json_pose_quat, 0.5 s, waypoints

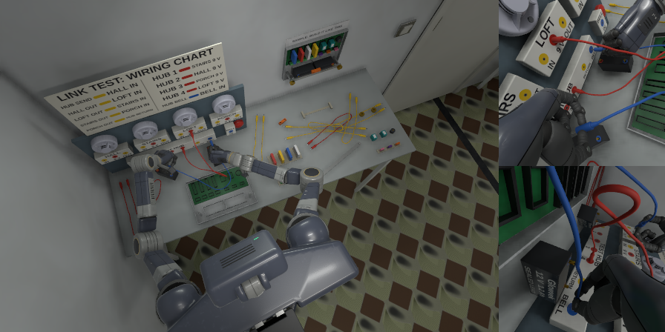R 683 -107 87, 92 -6 -40, 6 100 -1, 0, tips 14 37 124, 16 54 126, 7 45 63, -10 42 57, -22 41 52. L 647 114 163, -12 12 -98, -69 70 17, 0, tips 17 -36 106, 23 -56 108, 6 -45 63, -10 -43 55, -22 -42 50. Base. Camera 25 -14 1474, 33 -14 -93, -46 -89 -3
{"right": {"position": [0.683, -0.107, 0.087], "rotation": [0.549, 0.021, 0.835, -0.021], "gripper": 0.000, "thumb": [0.014, 0.037, 0.124], "index": [0.016, 0.054, 0.126], "middle": [0.007, 0.045, 0.063], "ring": [-0.010, 0.042, 0.057], "little": [-0.022, 0.041, 0.052]}, "left": {"position": [0.647, 0.114, 0.163], "rotation": [0.034, 0.380, -0.921, -0.081], "gripper": 0.000, "thumb": [0.017, -0.036, 0.106], "index": [0.023, -0.056, 0.108], "middle": [0.006, -0.045, 0.063], "ring": [-0.010, -0.043, 0.055], "little": [-0.022, -0.042, 0.050]}, "base": [0.000, 0.000, 0.000]}

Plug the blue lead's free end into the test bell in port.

{"right": {"position": [0.686, -0.107, 0.087], "thumb": [0.016, 0.046, 0.121], "index": [0.018, 0.045, 0.123], "ring": [-0.010, 0.042, 0.056], "little": [-0.021, 0.040, 0.052]}, "left": {"thumb": [0.020, -0.047, 0.101], "index": [0.021, -0.045, 0.101], "ring": [-0.010, -0.043, 0.056], "little": [-0.021, -0.041, 0.051]}}
